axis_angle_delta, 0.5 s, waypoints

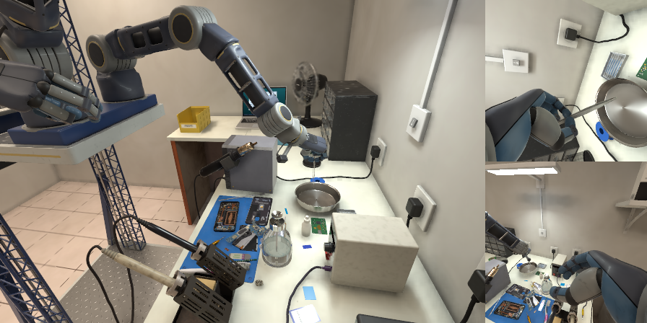R 522 -359 444, 13 71 -69, 99 -9 9, 24, tips 13 21 105, 20 58 105, 5 58 105, -9 34 55. L 883 67 169, 7 50 -86, -100 -3 -9, 0, tips 15 -32 90, 16 -44 92, 5 -37 58, -9 -34 51. Camera 813 -630 516, -21 87 -45, 98 20 -6

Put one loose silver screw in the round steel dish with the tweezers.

right position: 0.0 0.0 0.0; gripper: 2.4; thumb: 0.0 0.0 0.0; index: 0.0 0.0 0.0; middle: 0.0 0.0 0.0; ring: 0.0 0.0 0.0
left position: 1.9 1.9 -5.5; rotation: 0.15 -0.21 0.97 3.2; thumb: 0.0 -0.2 -0.1; index: 0.1 0.3 -0.2; middle: 0.0 0.0 0.1; ring: 0.0 0.0 0.0
